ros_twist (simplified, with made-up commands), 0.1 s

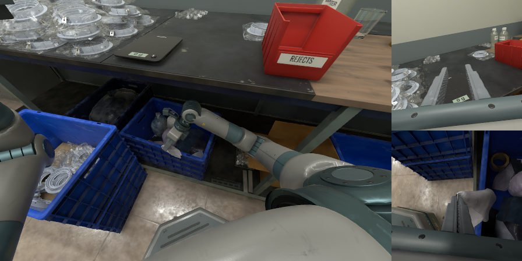R 532 -30 521, 11 50 -86, 72 -64 -28, 2. L 580 43 1082, 52 -85 -9, -86 -52 0, 40. Camera 126 -28 1106, 60 -24 -77, -37 -93 0

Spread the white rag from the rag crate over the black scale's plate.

right_twist: {linear: {x: -0.114, y: 0.133, z: 0.078}, angular: {x: 0.19, y: -0.54, z: 0.19}}
right_gripper: {position: 0.006}
left_twist: {linear: {x: 0.000, y: 0.000, z: 0.000}, angular: {x: 0.00, y: 0.00, z: 0.00}}
left_gripper: {position: 0.040}
